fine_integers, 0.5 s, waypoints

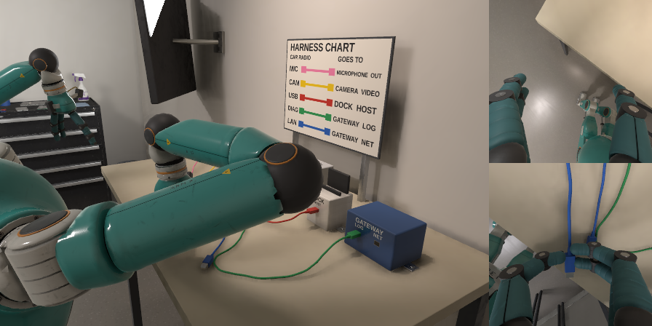R 354 -151 45, 8 -11 -99, 63 -77 14, 8, tips 0 -15 129, 12 8 130, -12 12 131. L 340 419 164, 24 9 -97, 33 -94 0, 126, tips 0 75 145, 12 -74 147, -12 -74 147. Base. Camera 0 -706 432, 65 69 -31, 73 -68 0
35373,-15129,4477,28315,10124,583,793,0,-1502,12939,1151,794,13014,-1152,1208,13079,33990,41904,16450,-30277,-5191,-3921,12610,0,7514,14545,1152,-7408,14653,-1151,-7408,14653,0,0,0

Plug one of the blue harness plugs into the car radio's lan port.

35942,-14976,5398,28307,10119,573,0,0,-752,12589,1152,244,12764,-1151,458,12779,33992,41905,16459,-30278,-5192,-3925,12610,0,7515,14544,1152,-7409,14653,-1151,-7409,14653,-2,-2,0
